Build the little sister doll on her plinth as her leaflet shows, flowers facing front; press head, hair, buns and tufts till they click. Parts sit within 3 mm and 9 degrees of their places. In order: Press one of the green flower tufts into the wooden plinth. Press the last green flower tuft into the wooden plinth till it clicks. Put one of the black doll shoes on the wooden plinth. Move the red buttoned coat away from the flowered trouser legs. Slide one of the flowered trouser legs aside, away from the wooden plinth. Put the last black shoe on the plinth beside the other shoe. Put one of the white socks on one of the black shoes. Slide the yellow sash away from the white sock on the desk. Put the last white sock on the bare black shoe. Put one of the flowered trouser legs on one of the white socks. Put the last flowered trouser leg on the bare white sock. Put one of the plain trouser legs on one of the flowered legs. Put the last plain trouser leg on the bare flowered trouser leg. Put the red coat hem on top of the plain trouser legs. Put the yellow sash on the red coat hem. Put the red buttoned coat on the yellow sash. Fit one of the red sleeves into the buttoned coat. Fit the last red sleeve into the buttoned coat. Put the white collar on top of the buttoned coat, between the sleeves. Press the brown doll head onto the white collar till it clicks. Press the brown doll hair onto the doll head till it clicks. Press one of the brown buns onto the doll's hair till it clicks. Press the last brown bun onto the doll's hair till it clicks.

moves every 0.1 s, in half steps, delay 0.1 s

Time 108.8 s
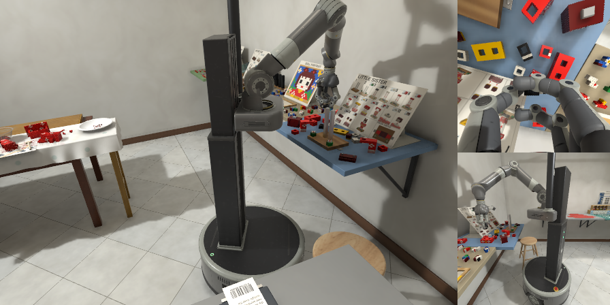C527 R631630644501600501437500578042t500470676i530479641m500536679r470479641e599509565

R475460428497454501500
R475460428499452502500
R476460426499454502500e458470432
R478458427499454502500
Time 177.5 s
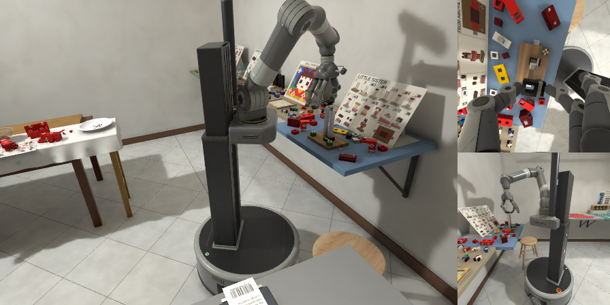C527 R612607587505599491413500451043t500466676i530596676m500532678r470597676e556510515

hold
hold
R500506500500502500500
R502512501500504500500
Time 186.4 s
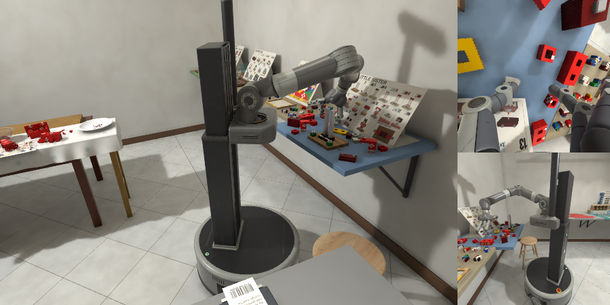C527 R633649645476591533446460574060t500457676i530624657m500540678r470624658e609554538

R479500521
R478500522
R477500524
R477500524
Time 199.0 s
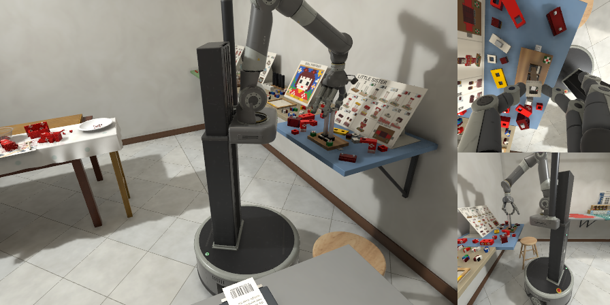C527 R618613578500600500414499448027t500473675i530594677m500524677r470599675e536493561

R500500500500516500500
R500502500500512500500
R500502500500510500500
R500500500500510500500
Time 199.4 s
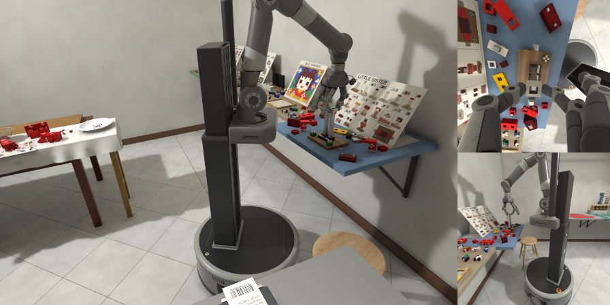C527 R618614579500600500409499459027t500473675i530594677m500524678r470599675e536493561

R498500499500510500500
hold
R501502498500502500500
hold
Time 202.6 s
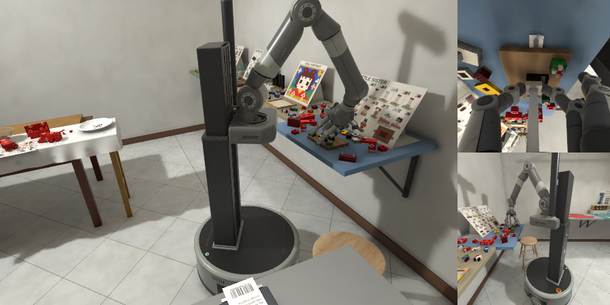C527 R618647577483589542407499464029t500472676i530594677m500525678r470599675e570506544

Rt500495500m500504500
Rt500488500i500515492m500512500r500512492
Rt500488500i500519489m500513500r500515491
Rt500490500i500519488r500516489
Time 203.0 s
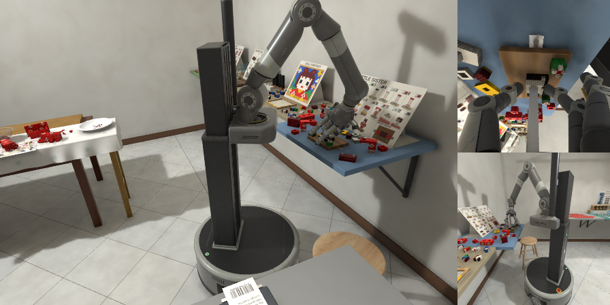C527 R618647577483589542407499464045t500465676i530602673m500533678r470605672e570506544

Ri500516489r500514489
Ri500511492r500511491
Ri500508494
Ri500504496r500504497
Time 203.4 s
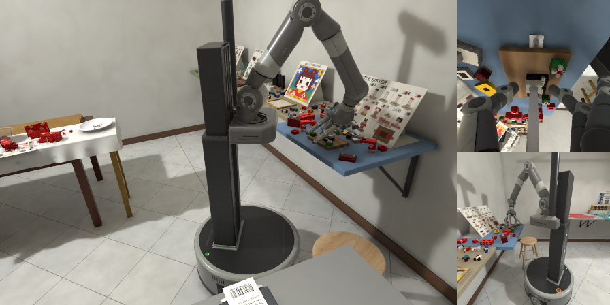C527 R618647577483589542407499464059t500458676i530621660m500540678r470622659e570506544

hold
Ri500501499
R501490494i500503497
R505476489501498498500i500503497
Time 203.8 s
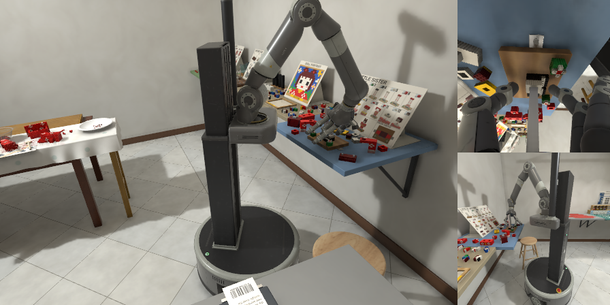C527 R618647577483589542407499464059t500458676i530621661m500540678r470625657e570506544

R512464488495486491500i500505496
R521462490491472482500
R526470502486458478500i500505496
R530482512482446473500
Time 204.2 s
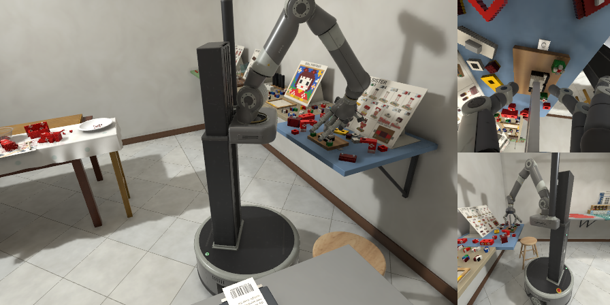C527 R622640575486592536413506451059t500458676i530623659m500540678r470624657e565503546

R531490518480440472500
R530490517478438476500
R530492517475438479500
R530492521474438480500
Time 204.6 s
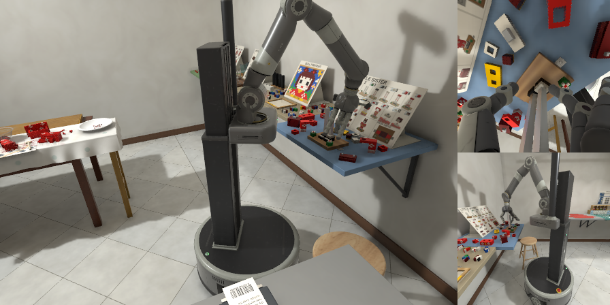C527 R629637578493598516447509416059t500458676i530625657m500540678r470624657e563501552

R528492525475438483500e503500526
R526490528474438485500
R526490533473438487500
R524490541470438489500
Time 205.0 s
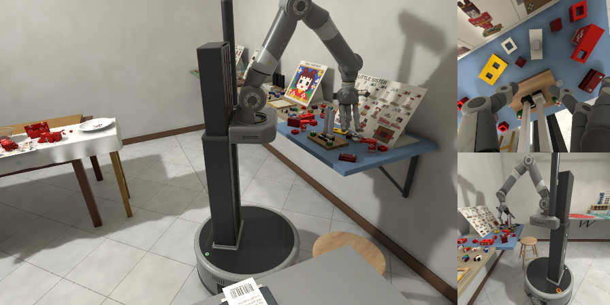C527 R635635583503600495493495400059t500458676i530625657m500540678r470624657e564501559

R525494548467440490500
R532496553467440490500
R542504559468442493500
R550512558469450496500
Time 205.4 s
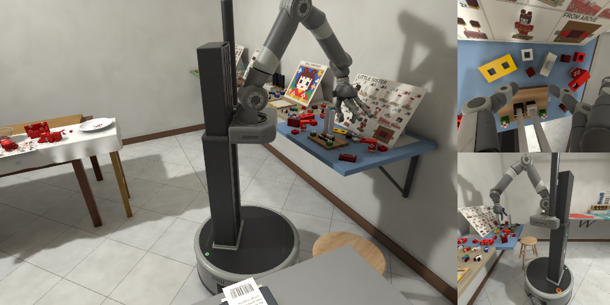C527 R642634593516596476537471412059t500457676i530625657m500540678r470624657e566503568

R537524538479468497500
R518530518490486497500
R504520504496496498500
hold
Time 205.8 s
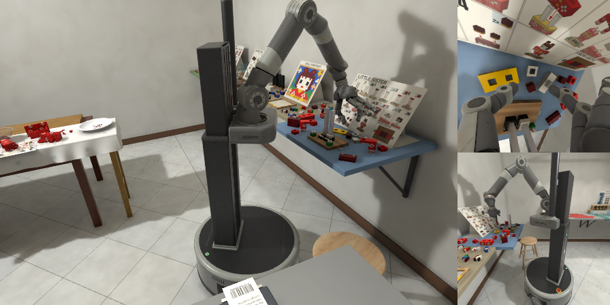C527 R649639600524591467554459426059t500457676i530625657m500540678r470624657e574509577

hold
R499500497
hold
hold
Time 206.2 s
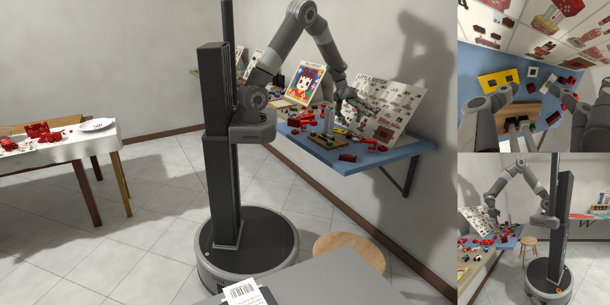C527 R649639600524591467554459426059t500457676i530625657m500540678r470624657e575510578

R501512498
R501524498500498500500
R503532499
R500532500
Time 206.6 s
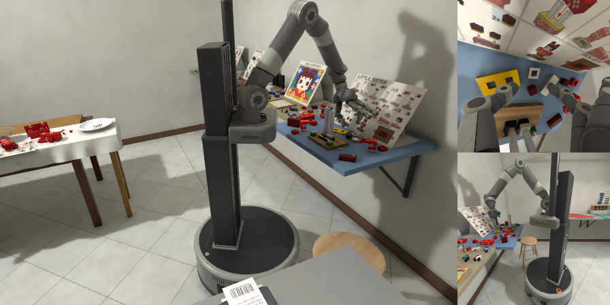C527 R649643600524591467554459426059t500457676i530625657m500540678r470624657e576511579

R498526499
R500520500
R500514500e512508499
R500510500e508506497
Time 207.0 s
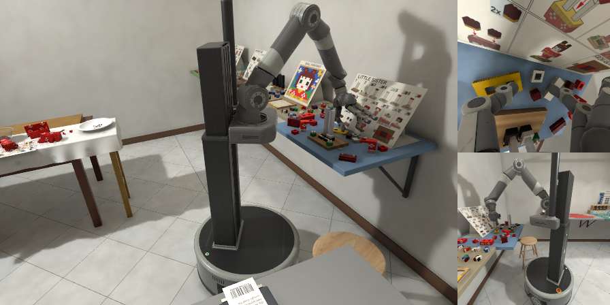C527 R649648600524591467554459427059t500457676i530625657m500540678r470624657e579514580

Re503502499
hold
R500500500
hold
R499500502
R497500505
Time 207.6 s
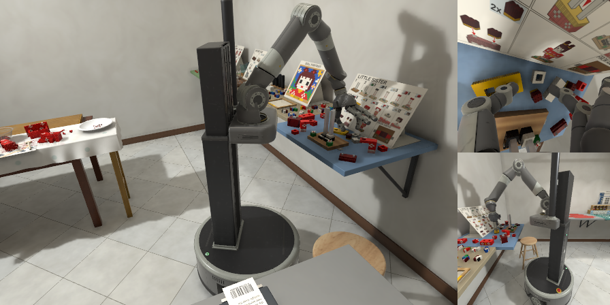C527 R649649600524591467554459427059t500457676i530625657m500540678r470624657e580514580

R496500512
R496500518
R495500524
R494500530
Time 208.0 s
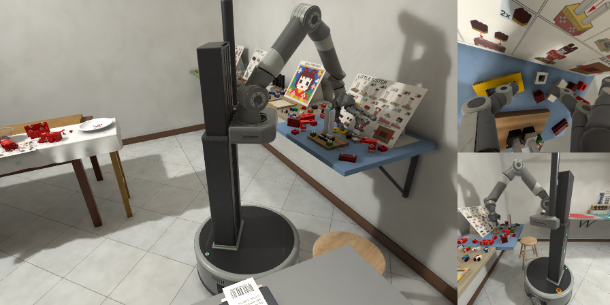C527 R649649602524591467554459426059t500457676i530625657m500540678r470624657e580515581

R492500530
R492500530
R492500530
R494500530
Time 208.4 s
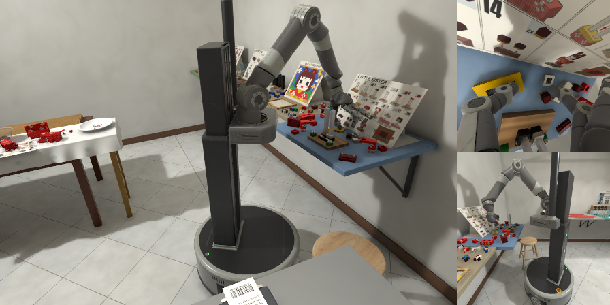C527 R647649609524591467554459426059t500458676i530625657m500540678r470624657e580516584

R494500530
R492500530
R492500530
R493500528
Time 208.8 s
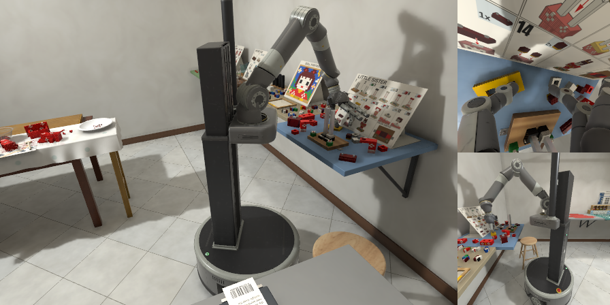C527 R646649616524591467554459426059t500458676i530625657m500540678r470624657e580517587

R494500526
R495500520
R498500513
R499500506
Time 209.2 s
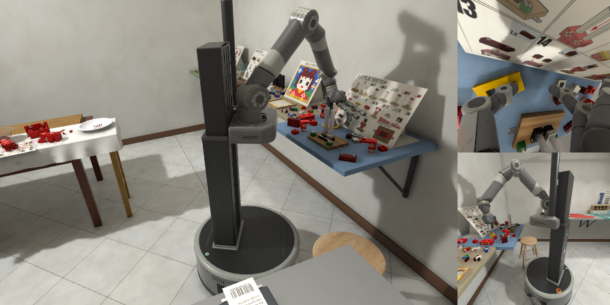C527 R644649621524591467554459426059t500458676i530625657m500540678r470624657e580518590

R499498502
R500492500
R500486500
R500476500
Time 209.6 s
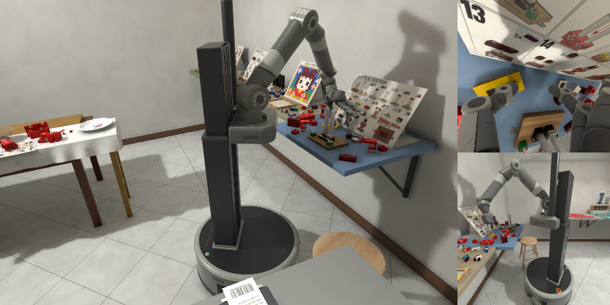C527 R644649622524591467554459427059t500458676i530625657m500540678r470624657e580518590

R500470500
R498468499
R499472497
R501482498
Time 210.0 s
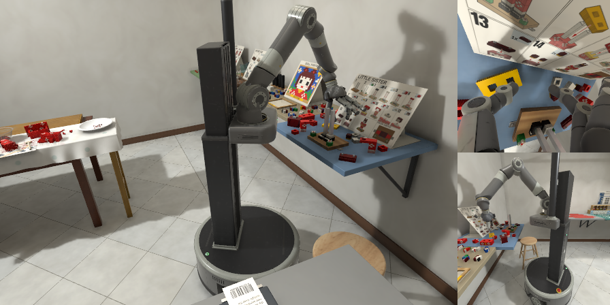C527 R644643622524591467554459426059t500458676i530625657m500540678r470624657e577515589

hold
hold
hold
R497480492496490503500t500504500m500496500
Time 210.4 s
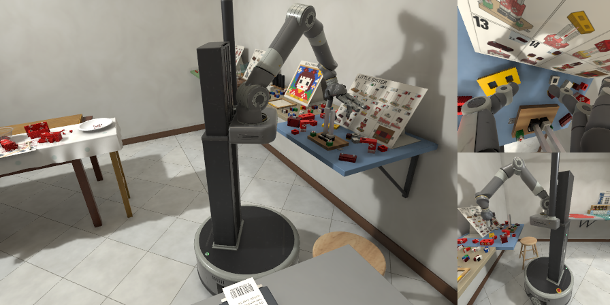C527 R644640622524591467554459426059t500458676i530625657m500540678r470624657e576514588

R494458486494476508500t500505500m500495500
R491438478490460515500
R491432473488448521500t500505500m500495500e471468455
R491438473489440523500t500505500m500496500
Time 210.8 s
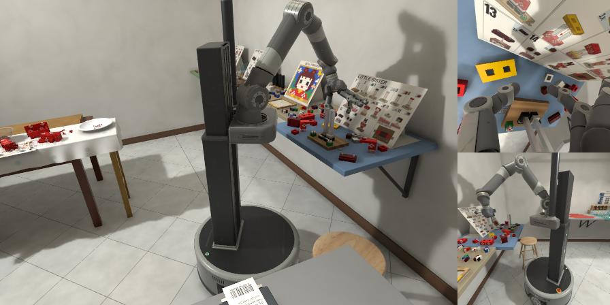C527 R643632619525591467569460439052t500461676i530625657m500536678r470624657e572510584

R490448475489438526500t500505499i500498502m500492498r500499500
R490460479491436527500t500502500i500499500m500498500r500500499
R491472482494436526500t500506499i500498501m500491498r500498501
R493482483497436525500t500499500i500500499m500501501r500502499
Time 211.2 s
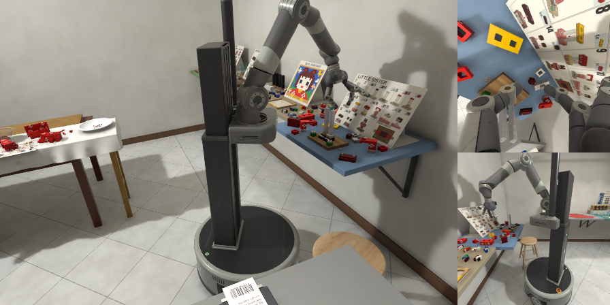C527 R641621614522593472594472482041t500466675i530624657m500530677r470623658e566504575

R494490486498434526500t500500501i500503497m500502501
R493498488501434525500i500503497m500505501
R494502490503436521500
R494506490505436521500i500503497
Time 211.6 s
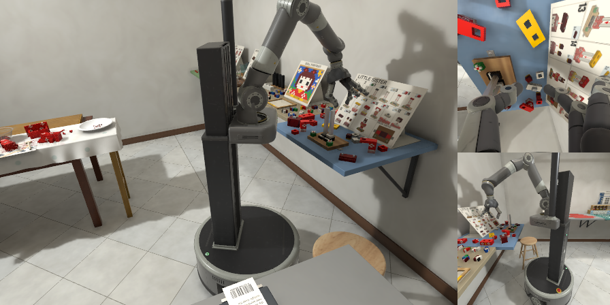C527 R639618611516597480594490532041t500466676i530619662m500531678r470625657e564502568

R495510491505434521500i500507494
R499514488505434518500
R500516487506434514500e521510461
R503520486507434512500
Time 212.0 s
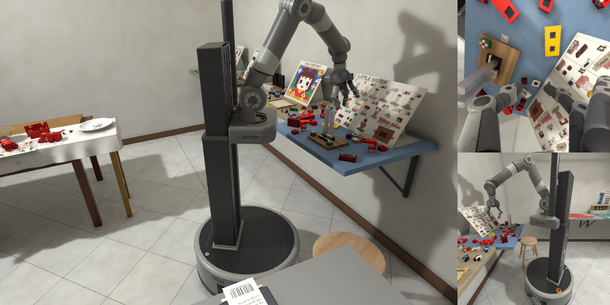C527 R638620609510599490568501574042t500466676i530621660m500532678r470624657e565502562

R510522485507434512500
R517528484508432511500
R524536478507432508500
R539550470503432504500
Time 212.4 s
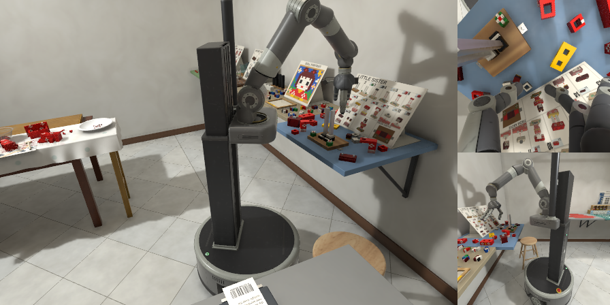C527 R640625606503600499522500598042t500466676i530624658m500532678r470624657e572506553

R555560465499432502500
R563568462499434502500
R561570463497440501500
R539558475498462499500
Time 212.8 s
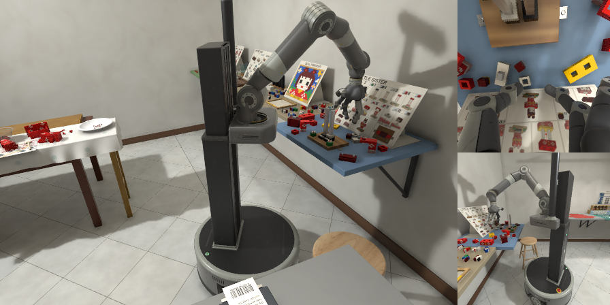C527 R651638599500600501470499596042t500466676i530624657m500532678r470624657e585517545

R515540492499484497500
R503518499
hold
hold
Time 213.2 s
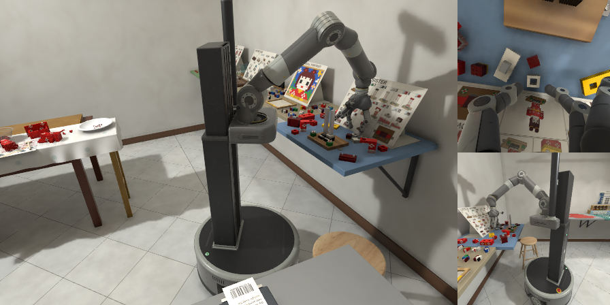C527 R656648596500600500453500588042t500466676i530624657m500532678r470624657e592524544

hold
R500510500
R500522500
R500526500
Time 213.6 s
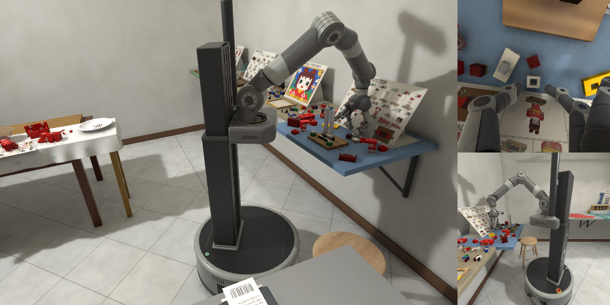C527 R656649596500600500454500589042t500466676i530624657m500532678r470624657e592524544

R500524500
R500520500
R500516500
R500512500
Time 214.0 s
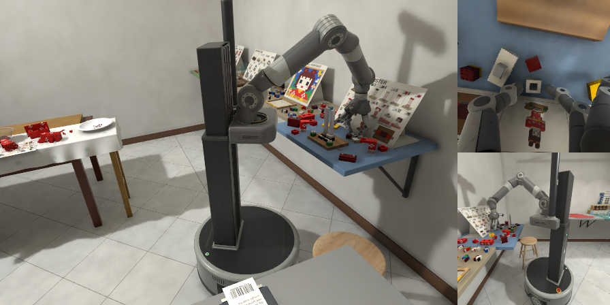C527 R656654596500600500454500589042t500466676i530624657m500532678r470624657e594527544

R500508500
R500504500
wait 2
R500502500t500509499m500492500
R500500500t500511499m500489500
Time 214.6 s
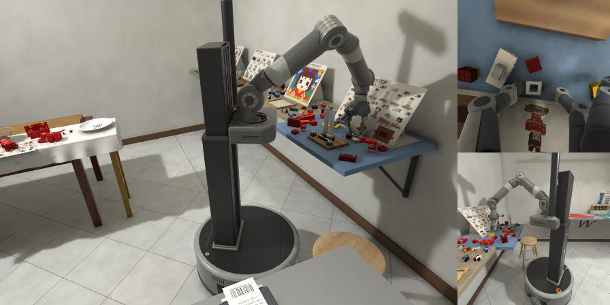C527 R656655596500600500454501589042t500467676i530624657m500532678r470624657e595528545

Rt500507500m500493501
Rt500504499i500499500m500496499r500499500
Rt500505498i500495504m500493497r500495504
Ri500491507r500491507
